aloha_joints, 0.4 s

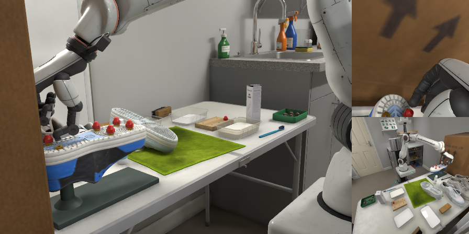R joints -36 16 92 10 43 -46, 549 449 855, 2 2 -100, 53 85 3, 9, tips 23 44 155, 25 88 157, 9 62 102, -14 58 91, -30 57 82. Torso joints 282. Base. Camera -112 767 1072, 66 -71 -24, -74 -67 -3
[-0.636, 0.274, 1.610, 0.183, 0.758, -0.800, 0.07, 0.023, 0.044, 0.155, 0.025, 0.088, 0.157, 0.009, 0.062, 0.102, -0.014, 0.058, 0.091, -0.030, 0.057, 0.082, 0.282, 0.000, 0.000, 0.000]

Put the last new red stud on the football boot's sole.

[-0.636, 0.271, 1.599, 0.173, 0.773, -0.798, 0.07, 0.024, 0.045, 0.155, 0.025, 0.088, 0.157, 0.009, 0.062, 0.105, -0.014, 0.057, 0.093, -0.030, 0.055, 0.085, 0.282, 0.000, 0.000, 0.000]
